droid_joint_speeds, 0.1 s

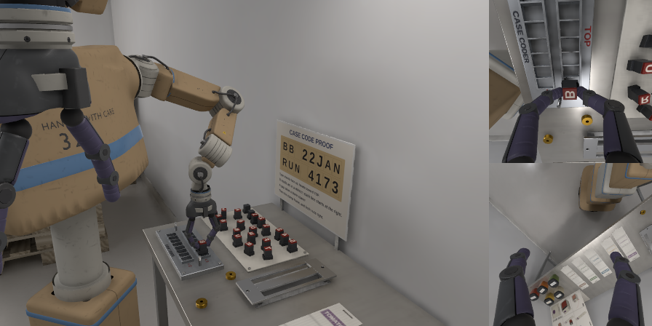R joints 160 36 -146 104 -77 48 47, 338 -372 481, 0 0 -100, 0 100 0, 126, tips 0 -74 146, 0 74 147. L joints 65 51 -118 125 -56 -39 19, 185 303 58, 0 0 -100, 73 68 0, 16, tips 0 16 146, 0 -17 146. Torso joints 704. Base. Camera 580 -618 630, -26 92 -30, 96 28 0

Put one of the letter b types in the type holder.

[0.00, 0.00, 0.00, 0.00, 0.00, 0.00, 0.00, 0.00, 0.000, 0.000, 0.000, 0.000, 0.000, 0.000, 0.00, 0.00, 0.00, 0.00, 0.00, 0.00, 0.00, 0.99, 0.000, 0.000, 0.000, 0.000, 0.000, 0.000, 0.000, 0.000, 0.000, 0.00]
